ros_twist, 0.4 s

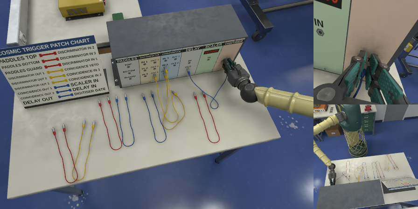R 829 -799 98, 82 -46 -34, -49 -87 0, 11. Camera 594 -69 989, 31 -31 -90, -67 -74 2

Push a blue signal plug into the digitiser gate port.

twist: {linear: {x: -0.008, y: -0.003, z: 0.002}, angular: {x: 0.00, y: 0.00, z: -0.01}}
gripper: {position: 0.025}
